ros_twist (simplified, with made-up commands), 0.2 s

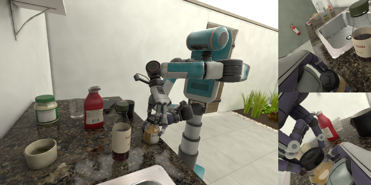R 606 -70 48, 93 11 -35, 12 -99 1, 60, tips 16 7 123, 21 83 123, 4 82 123, -13 82 120, -28 79 107. L 604 -65 110, 12 -6 -99, -50 -86 0, 50, tips 16 -12 123, 24 -77 123, 6 -78 123, -8 -29 64, -17 -31 56. Camera 1065 163 355, -80 -54 -26, -58 81 7

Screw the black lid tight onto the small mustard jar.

right_twist: {linear: {x: 0.002, y: -0.003, z: 0.000}, angular: {x: 0.00, y: 0.00, z: 0.00}}
right_gripper: {position: 0.045}
right_thumb: {thumb_x: 0.000, thumb_y: 0.000, thumb_z: 0.000}
right_index: {index_x: 0.000, index_y: 0.000, index_z: 0.000}
right_middle: {middle_x: 0.000, middle_y: 0.000, middle_z: 0.000}
right_ring: {ring_x: 0.000, ring_y: 0.000, ring_z: 0.000}
right_little: {little_x: 0.000, little_y: 0.000, little_z: 0.000}
left_twist: {linear: {x: 0.003, y: -0.008, z: -0.026}, angular: {x: -0.02, y: 0.01, z: 0.00}}
left_gripper: {position: 0.036}
left_thumb: {thumb_x: 0.000, thumb_y: 0.000, thumb_z: 0.000}
left_index: {index_x: 0.000, index_y: 0.000, index_z: 0.000}
left_middle: {middle_x: 0.000, middle_y: 0.000, middle_z: 0.000}
left_ring: {ring_x: 0.000, ring_y: 0.000, ring_z: 0.000}
left_little: {little_x: 0.000, little_y: 0.000, little_z: 0.000}
